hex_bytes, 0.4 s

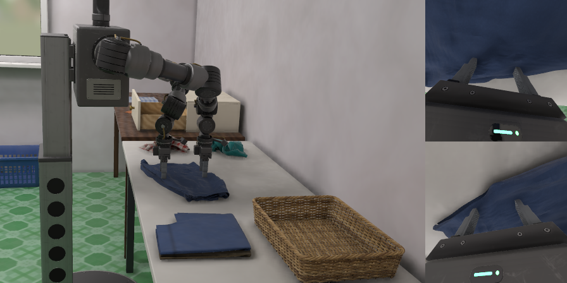R -1 639 2003, 0 100 0, 15 0 -99, 80. L -169 639 1957, 1 100 0, 16 0 -99, 81. Base. Camera 666, 1 24 97, 100 -6 0

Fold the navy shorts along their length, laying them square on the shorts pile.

7F780489080080080045E80A8028888008008004B2800800800
